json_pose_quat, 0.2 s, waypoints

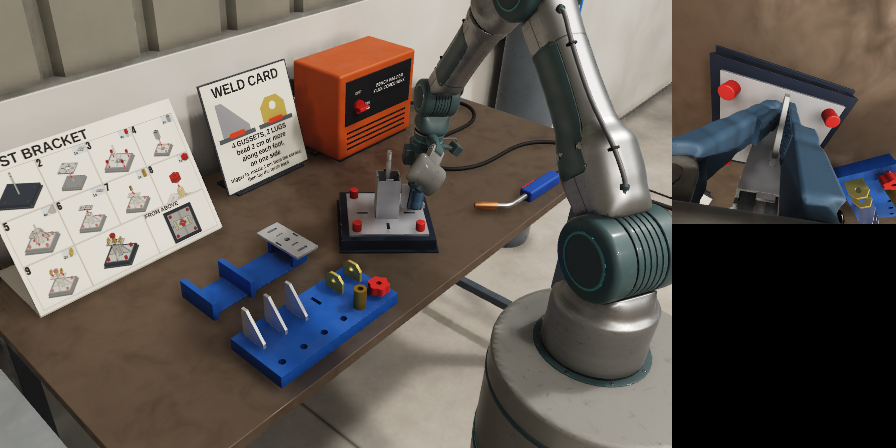R 575 -57 883, 4 9 -100, -89 47 0, 5. Base. Camera -409 708 1640, 72 -42 -55, -49 -87 1
{"arm": {"position": [0.575, -0.057, 0.883], "rotation": [0.042, -0.516, 0.855, 0.027], "gripper": 0.005}, "base": [0.000, 0.000, 0.000]}

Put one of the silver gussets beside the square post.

{"arm": {"position": [0.577, -0.055, 0.878], "gripper": 0.000}}
